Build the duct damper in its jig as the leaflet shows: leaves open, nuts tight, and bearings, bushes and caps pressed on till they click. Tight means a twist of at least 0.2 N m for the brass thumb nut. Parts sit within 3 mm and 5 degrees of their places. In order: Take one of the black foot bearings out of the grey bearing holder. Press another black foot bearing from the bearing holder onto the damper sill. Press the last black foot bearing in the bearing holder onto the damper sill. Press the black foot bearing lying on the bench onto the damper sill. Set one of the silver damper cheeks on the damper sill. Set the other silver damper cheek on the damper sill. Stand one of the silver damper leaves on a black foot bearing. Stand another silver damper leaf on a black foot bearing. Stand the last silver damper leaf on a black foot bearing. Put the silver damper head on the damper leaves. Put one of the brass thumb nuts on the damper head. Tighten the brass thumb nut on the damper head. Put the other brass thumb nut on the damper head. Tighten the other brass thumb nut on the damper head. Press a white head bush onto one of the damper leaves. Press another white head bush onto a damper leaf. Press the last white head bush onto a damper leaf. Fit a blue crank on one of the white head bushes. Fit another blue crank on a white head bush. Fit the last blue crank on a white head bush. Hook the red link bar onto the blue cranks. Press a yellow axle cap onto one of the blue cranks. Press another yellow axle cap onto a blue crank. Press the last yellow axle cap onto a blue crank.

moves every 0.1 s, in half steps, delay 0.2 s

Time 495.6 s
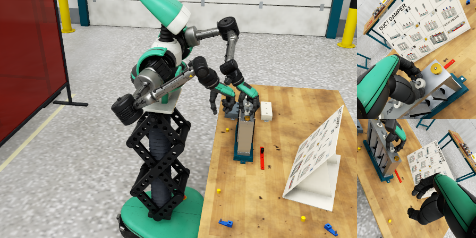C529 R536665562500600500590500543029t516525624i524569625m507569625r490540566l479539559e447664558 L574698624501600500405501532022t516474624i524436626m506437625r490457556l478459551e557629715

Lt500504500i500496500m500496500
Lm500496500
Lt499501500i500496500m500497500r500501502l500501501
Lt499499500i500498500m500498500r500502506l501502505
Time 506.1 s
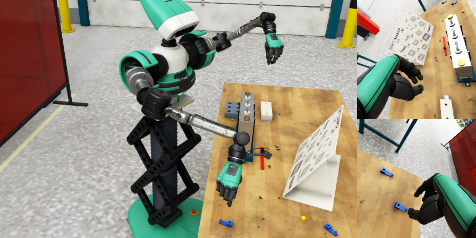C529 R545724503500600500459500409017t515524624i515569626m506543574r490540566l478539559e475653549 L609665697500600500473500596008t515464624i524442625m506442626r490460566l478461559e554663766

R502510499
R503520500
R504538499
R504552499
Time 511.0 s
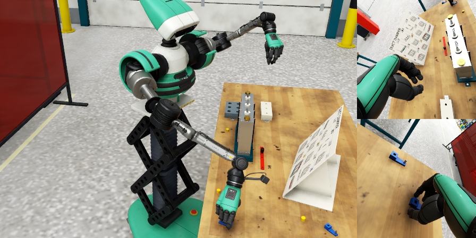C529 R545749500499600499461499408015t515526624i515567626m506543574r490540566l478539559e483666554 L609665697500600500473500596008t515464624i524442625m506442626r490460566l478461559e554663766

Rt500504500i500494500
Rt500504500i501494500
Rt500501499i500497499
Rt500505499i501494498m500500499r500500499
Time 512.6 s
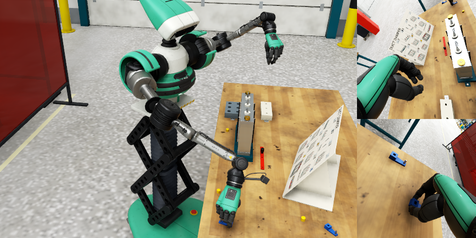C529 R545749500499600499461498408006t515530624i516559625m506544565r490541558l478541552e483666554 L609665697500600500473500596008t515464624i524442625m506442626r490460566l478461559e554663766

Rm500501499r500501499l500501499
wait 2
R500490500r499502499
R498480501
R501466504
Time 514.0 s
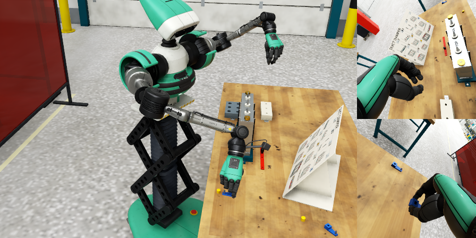C529 R549719517500600498477498403007t515530624i516559625m506545563r490543556l478542551e472649548 L609665697500600500473500596008t515464624i524442625m506442626r490460566l478461559e554663766

R521406577503478500500e491454504
R519406576501476502500
R521406577501476502500
R520414580501478502500
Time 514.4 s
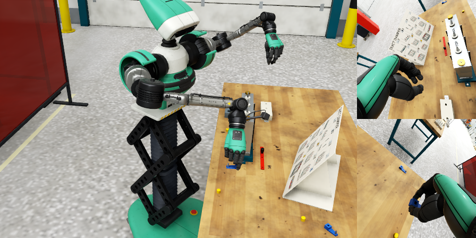C529 R553699533500600499493499400007t515530624i516559625m506545563r490543556l478542551e470640548 L609665697500600500473500596008t515464624i524442625m506442626r490460566l478461559e554663767

R521420582503478500500
R525436589503478500500e519466516
R526452598501476502500e529472518
R527472605501478502500e538480521
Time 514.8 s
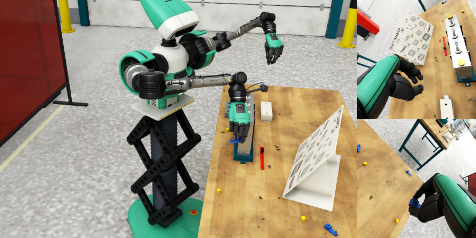C529 R558682554500600499512499401007t515530624i516559625m506545563r490543556l478542551e473633551 L609665697500600500473500596008t515464624i524442625m506442626r490460566l478461559e554663767

R529488611502478499500e546484525
R529496616502478499500e552488529
R529498616500476500500e555490533
R531500617501476502500e559494538
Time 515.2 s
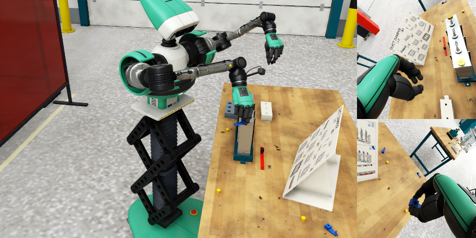C529 R563679575500600500526500404007t515530624i516559625m506545563r490543556l478542551e482629556 L609665697500600500473500596008t515464624i524442625m506442626r490460566l478461559e554663767

R531498617503478500500e559490545
R531498617502478499500
R529500616502478499500
R526506608502478499500
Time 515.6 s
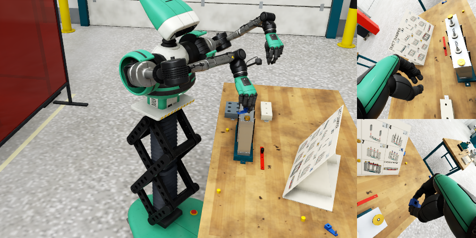C529 R569679600500600500542500409007t515530624i516559625m506545563r490543556l478542551e495627566 L609665697500600500473500596008t515464624i524442625m506442626r490460566l478461559e554663766

R523510598502480499500
R518518574500486500500
R511522552500490500500e526506531
R506522528502494499500e512502516
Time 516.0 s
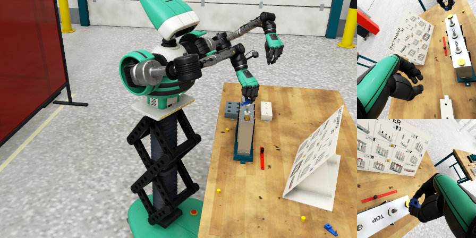C529 R574682621499600500554500416007t515530624i516559625m506545563r490543556l478542551e505628576 L609665697500600500473500596008t515464624i524442625m506442626r490460566l478461559e554663766

R503518510e505506504
Re502506499
hold
hold
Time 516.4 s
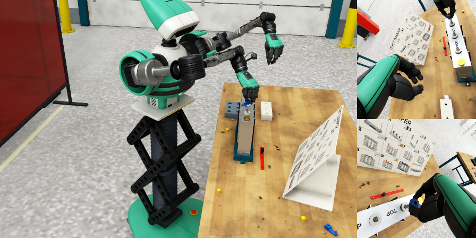C529 R575685625500600500556500417007t515530624i516559625m506545563r490543556l478542551e507629579 L609665697500600500473500596008t515464624i524442625m506442626r490460566l478461559e554663767

hold
R500500500
R498502501
R497506500
R497508500500498497500
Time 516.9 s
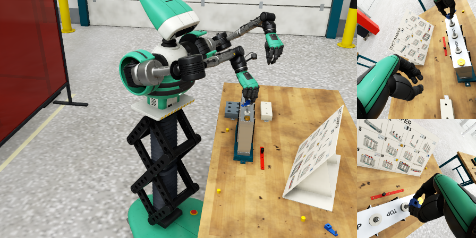C529 R575686625500600500556500417007t515530624i516559625m506545563r490543556l478542551e507629579 L609665697500600500473500596008t515464624i524442625m506442626r490460566l478461559e554663766

R497508500
R497508500
R499508498499500498500
R500508497
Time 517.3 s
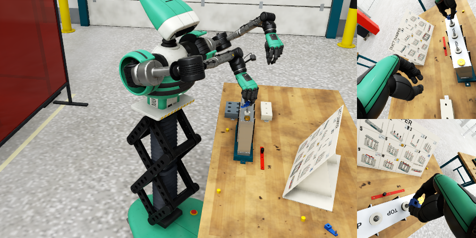C529 R575688625501600500557500418007t515530624i516559625m506545563r490543556l478542551e507630578 L609665697500600500473500596008t515464624i524442625m506442626r490460566l478461559e554663766

R499506498
R499506498
R499508498
R500508500
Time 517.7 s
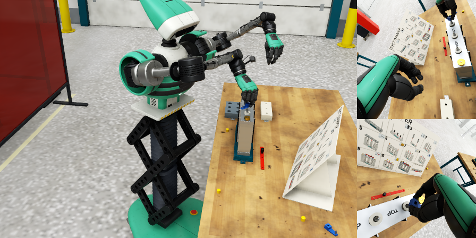C529 R575689625502600500557499418007t515530624i516559625m506545563r490543556l478542551e507631577 L609665697500600500473500596008t515464624i524442625m506442626r490460566l478461559e554663766

R501508502
R501508502
R500506500
R499506498
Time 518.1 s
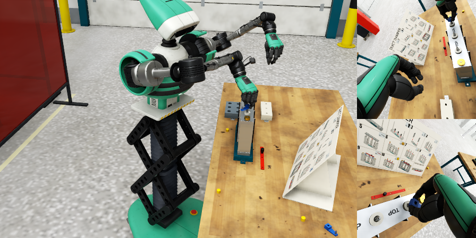C529 R575691625502600500557499418007t515530624i516559625m506545563r490543556l478542551e507632578 L609665697500600500473500596008t515464624i524442625m506442626r490460566l478461559e554663766

R499506498
R500508500
R500508500
R500510500
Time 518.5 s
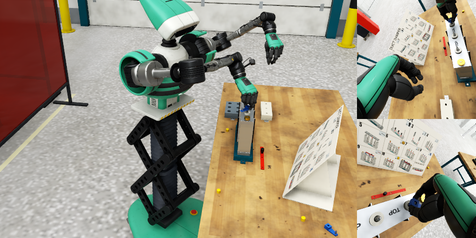C529 R575692625502600500557499418007t515530624i516559625m506545563r490543556l478542551e508633577 L609665697500600500473500596008t515464624i524442625m506442626r490460566l478461559e554663766

R500510500t502510498i501492498
R498510501
R498508501
R500506500
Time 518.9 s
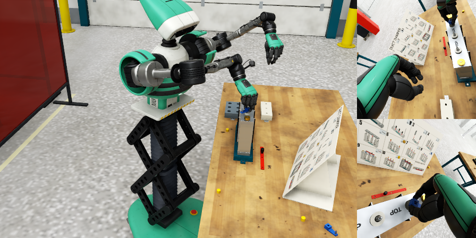C529 R575695625502600500557499418006t516531624i516559626m506545563r490543556l478542551e508634577 L609665697500600500473500596008t515464624i524442625m506442626r490460566l478461559e554663766

hold
R500502500
hold
hold
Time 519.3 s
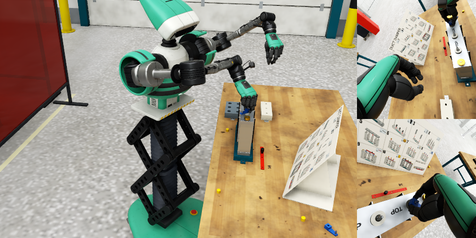C529 R575696625502600500557499418006t516531624i516560626m506545563r490543556l478542551e508634577 L609665697500600500473500596008t515464624i524442625m506442626r490460566l478461559e554663766

hold
hold
hold
R503500500
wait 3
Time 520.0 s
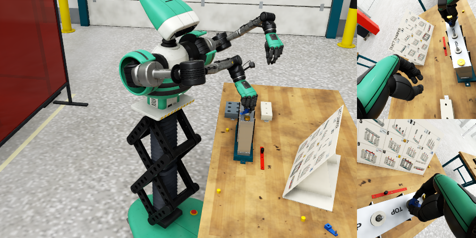C529 R575696625502600500557499418006t516531624i516560626m506545563r490543556l478542551e508634578 L609665697500600500473500596008t515464624i524442625m506442626r490460566l478461559e554663766

Rt501504499i501495499
Rt501500500i500499500
Rt500499500i500501500
Rt500499500i500502500
Rt500498500i500502500
Rt500497500i499503500
Rt500495500i499506500m500498503r500498504l500499503
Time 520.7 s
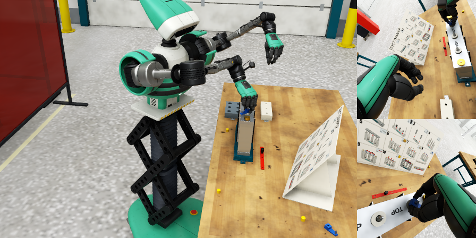C529 R575696625502600500557499418010t515529625i516562626m506545563r490543556l478542551e508634578 L609665697500600500473500596008t515464624i524442625m506442626r490460566l478461559e554663766

Rt500498500m500498505
Ri500503499m500499508r500498507l501498506
Rt500501500r500500504l501499503
Rm500500504r500500504l500500503
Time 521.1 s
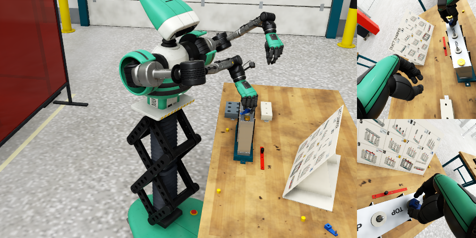C529 R575696625502600500557499418015t515525625i515567626m507543568r490541560l478540554e508634578 L609665697500600500473500596008t515464624i524442625m506442626r490460566l478461559e554663766

Rm500500502l500500502
Rm500500502r500500502
Rl501500501
Rm500501502r500499501l501500501
Rr500499501
hold
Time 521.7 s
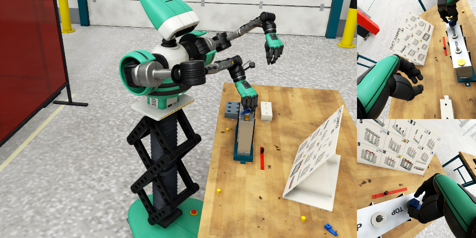C529 R575696625502600500557499418015t515526625i515568625m507544574r490540566l479539560e508634578 L609665697500600500473500596008t515464624i524442625m506442626r490460566l478461559e554663766

Rl500499501
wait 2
R500492500
R500482500
R500468500e494478502
R499454498500498500500t500498500i500502500
R496438495500494500500
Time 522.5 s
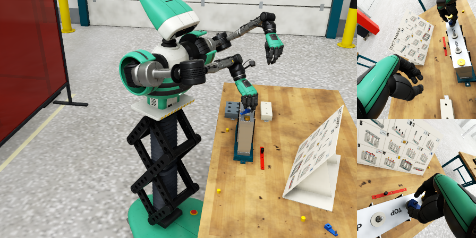C529 R575692625502600500557499418015t515526625i515568625m507544574r490540566l478539560e508632578 L609665697500600500473500596008t515464624i524442625m506442626r490460566l478461559e554663766

R493428490501490502500
R482432476500482500500
R467446460500476500500
R451464442500474500500
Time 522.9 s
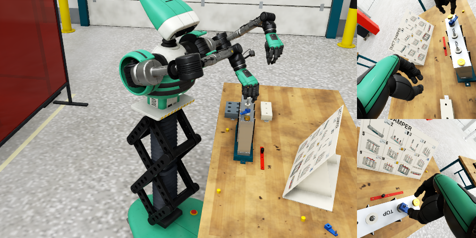C529 R573678622502600500564499423018t515524625i515569625m507544574r490540566l478539560e503627574 L609665697500600500473500596008t515464624i524442625m506442626r490460566l478461559e554663766

R439480426501472502500e407502420
R431492415501470502500e387512417
R427498410501468502500e375524424
R424502409500468503500e366534435
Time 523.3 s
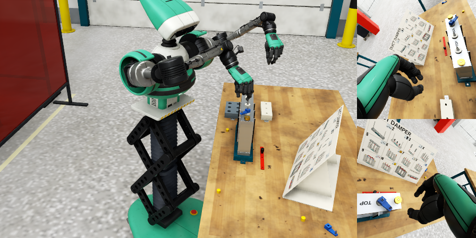C529 R561673607502600501578499438018t515524625i515570625m507544574r490540566l478539560e483627558 L609665697500600500473500596008t515464624i524442625m506442626r490460566l478461559e554663767

R425500411500470503500e359538449
R427500410501470502500e358544467
R427500410501470502500e354546482
R424502409501470502500e357546500
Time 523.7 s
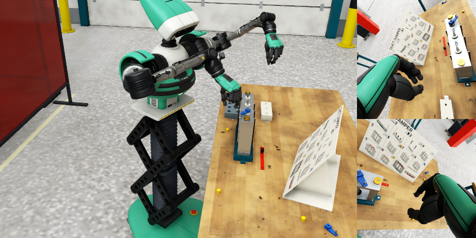C529 R546673588501600501591499458018t515524625i515570625m507544574r490540566l478539560e454635546 L609665697500600500473500596008t515464624i524442625m506442626r490460566l478461559e554663766

R426500408501468502500
R426500408500468503500
R427504410500468503500
R431514415500468500500
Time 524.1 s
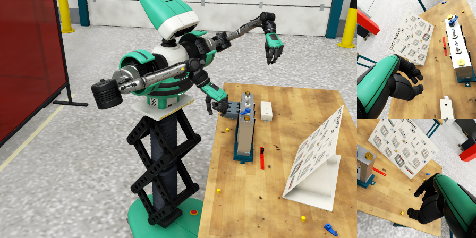C529 R530673568501600501598499479018t515524625i515570625m507544574r490540566l478539560e425644548 L609665697500600500473500596008t515464624i524442625m506442626r490460566l478461559e554663767

R433526418500468500500
R438542424501468502500
R443558428501468502500
R447572432500468500500
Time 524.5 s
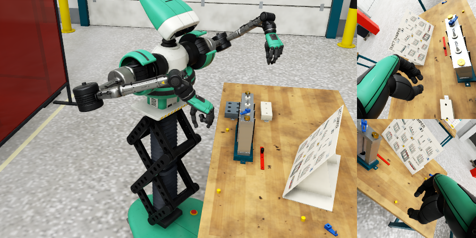C529 R516678550501600501600499502018t515524625i515570625m507544574r490540566l478539560e410650556 L609665697500600500473500596008t515464624i524442625m506442626r490460566l478461559e554663767

R446580435500468500500
R447582437498468501500
R447582437498468501500
R449582438500468500500
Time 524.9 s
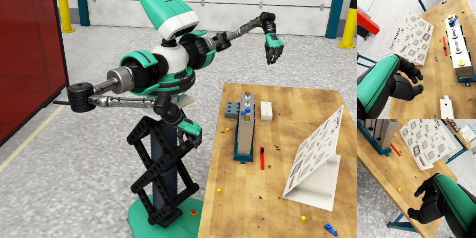C529 R504695535500600501597500525018t515524625i515570625m507544574r490540566l478539560e405652559 L609665697500600500473500596008t515464624i524442625m506442626r490460566l478461559e554663767

R449584436500468500500
R449584436500470500500
R447582437500470500500
R449580438499468498500
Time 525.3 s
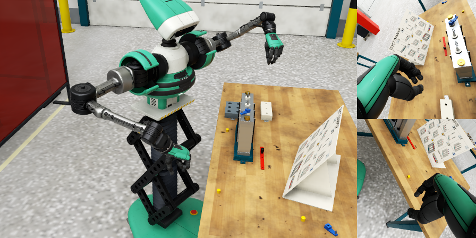C529 R493713521500600501589500546018t515524625i515570625m507544574r490540566l478539560e408653557 L609665697500600500473500596008t515464624i524442625m506442626r490460566l478461559e554663767

R451578439499470498500
R458568447498474501500e551510472
R465556456498478501500
R476534468497486500500
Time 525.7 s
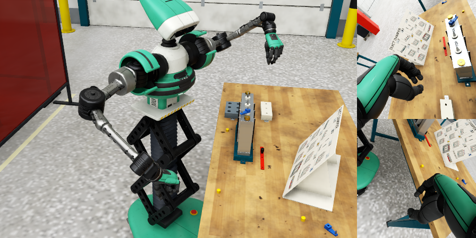C529 R483730508500600501577499564018t515524625i515570625m507544574r490540566l478539560e418656551 L609665697500600500473500596008t515464624i524442625m506442626r490460566l478461559e554663767

R485522484498492501500
R494508492
R499502498500498500500
hold
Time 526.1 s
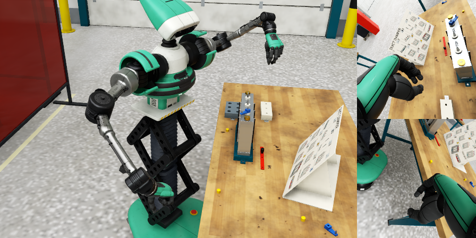C529 R480735504500600500572500570018t515524625i515570625m507544574r490540566l478539560e423658549 L609665697500600500473500596008t515464624i524442625m506442626r490460566l478461559e554663766

R500500500
B500499501
B502495507
B507488520
B512479535
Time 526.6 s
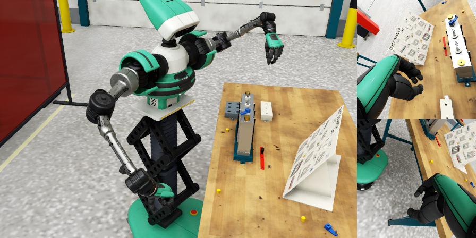C529 R480735503500600500571500570018t515524625i515570625m507544574r490540566l478539560e424658548 L609665697500600500472500596008t515464624i524442625m506442626r490460566l478461559e553663766

B516471548
B520465558
B523460566
B525457572
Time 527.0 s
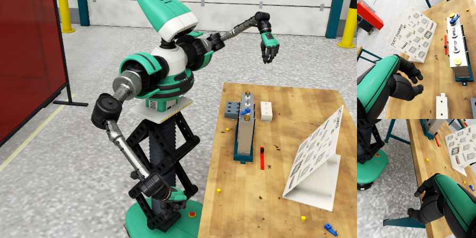C529 R500735491500600500561500579018t515524625i515570625m507544574r490540566l478539560e438658528 L601665701500600500459500591008t515464624i524442625m506442626r490460566l478461559e537663762

B527456575
B527456574
B524458570
B521463563
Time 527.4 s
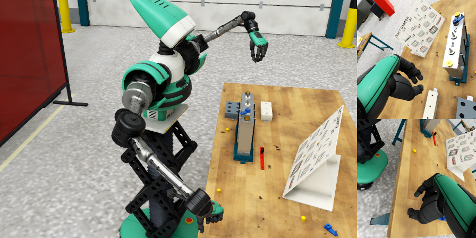C529 R530735479500600500545500589018t515524625i515570625m507544574r490540566l478539560e466658501 L589665704500600500443500582008t515464624i524442625m506442626r490460566l478461559e512663750

B518469553
B514475541
B509483527
B504492512
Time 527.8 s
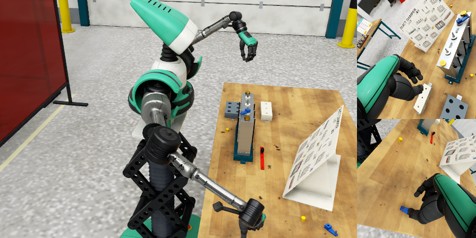C529 R559736473500600500529500596018t515524625i515570625m507544574r490540566l478539560e490658485 L579665705500600500429500571008t515464624i524442625m506442626r490460566l478461559e495663739

hold
hold
hold
hold
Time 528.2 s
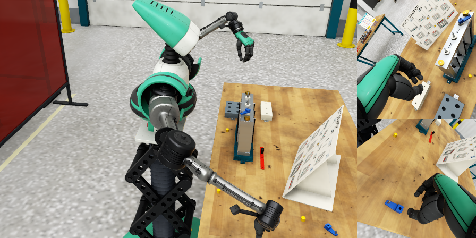C529 R565736473500600500525500597018t515524625i515570625m507544574r490540566l478539560e494658483 L577665705500600500427500568008t515464624i524442625m506442626r490460566l478461559e493663737

hold
hold
hold
hold
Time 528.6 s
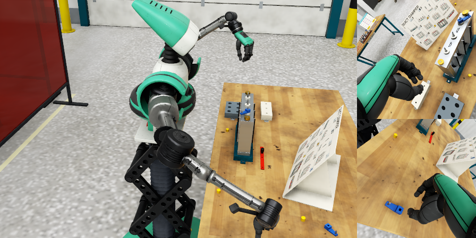C529 R565736473500600500525500597018t515524625i515570625m507544574r490540566l478539560e493658483 L577665705500600500427500568008t515464624i524442625m506442626r490460566l478461559e493663737

R496500501
R492504499
R489510496500502500500
R489516496
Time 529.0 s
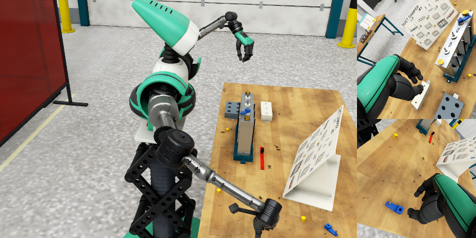C529 R564736473500600500525500597018t515524625i515570625m507544574r490540566l478539560e493658483 L576665706500600500427500568008t515464624i524442625m506442626r490460566l478461559e493663737

R490518497
R492518499
R494516499
R498514501
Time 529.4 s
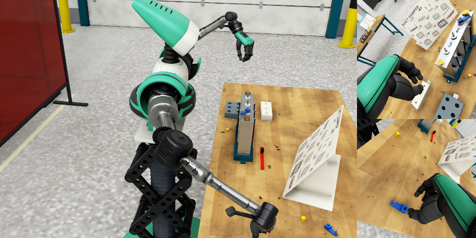C529 R562739472500600500526500596018t515524625i515570625m507544574r490540566l478539560e492658483 L576665705500600500427500568008t515464624i524442625m506442626r490460566l478461559e493663737

hold
R500502500
hold
hold
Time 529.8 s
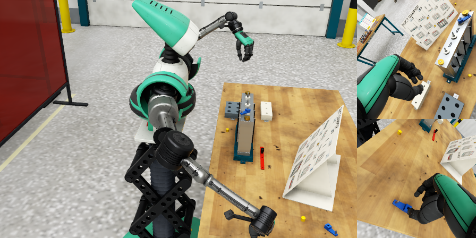C529 R562742472500600500526500597018t515524625i515570625m507544574r490540566l478539560e493659483 L576665705500600500427500568008t515464624i524442625m506442626r490460566l478461559e493663737

hold
R499500498
R498502497
R498504494502500499500
R497506492
R497506490
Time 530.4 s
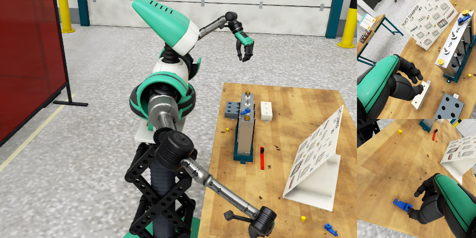C529 R561742472500600500526500597018t515524625i515570625m507544574r490540566l478539560e493659483 L576665705500600500427500568008t515464624i524442625m506442626r490460566l478461559e493663737

R497506492501500502500
R499508496
R499510498
R499510498
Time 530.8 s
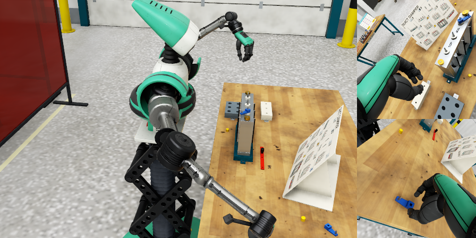C529 R561744470500600501526499597018t515524625i515570625m507544574r490540566l478539560e494660483 L576665705500600500427500568008t515464624i524442625m506442626r490460566l478461559e493663737

R499510498
R500510500
R500510500
R500510500
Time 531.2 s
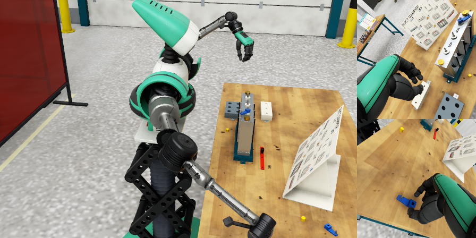C529 R561746470500600501526499597018t515524625i515570625m507544574r490540566l478539560e495661484 L576665705500600500427500568008t515464624i524442625m506442626r490460566l478461559e493663737

R500510500
R502510499
R504510499
R504510499
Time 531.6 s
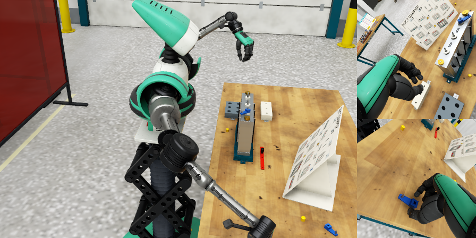C529 R561748470500600501526499597018t515524625i515570625m507544574r490540566l478539560e497662484 L576665705500600500427500568008t515464624i524442625m506442626r490460566l478461559e493663737

R504510499
R504510499
R500500500
Rt498501500
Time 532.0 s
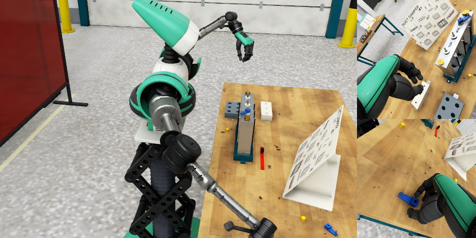C529 R562750470500600501526499596018t517524625i515570625m507544574r490540566l478539560e499664485 L576665706500600500427500568008t515464624i524442625m506442626r490460566l478461559e493663737

R499500498
hold
hold
hold
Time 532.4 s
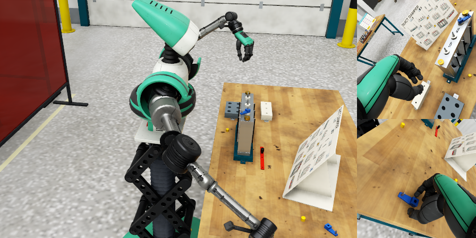C529 R562750470500600501526499597017t515525625i515569625m507544574r490540566l478539560e498663485 L576665705500600500427500568008t515464624i524442625m506442626r490460566l478461559e493663737

Rt500503500i500499500
Rt500506500i500496500
Ri500496500
Rt500506500i500496500
Rt500505500i500496500
Rt500505500i500496500
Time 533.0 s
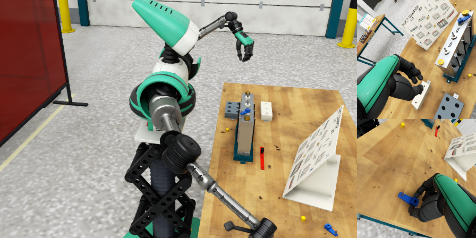C529 R562750469500600501526499597010t515530625i515566625m507544574r490540566l478539560e498663485 L576665705500600500427500568008t515464624i524442625m506442626r490460566l478461559e493663737

Rt500506499i500495500
Rt500503499i500498500
Rt500506498i501494498m500500498r500500499l500501499
Rt501509497i502491497m500500497r500500497l501500497
